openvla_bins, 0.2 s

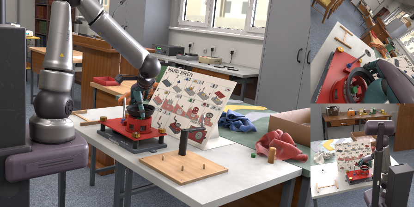R -66 23 1446, 1 91 42, -31 -40 86, 96, tips 14 -16 121, 21 108 123, 4 108 125, -12 106 121, -27 99 105. Base. Camera 489, 8 -97 -23

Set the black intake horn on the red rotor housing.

127 128 127 139 125 137 248 128 128 128 128 128 128 128 128 128 128 128 128 128 128 128 128 128 128
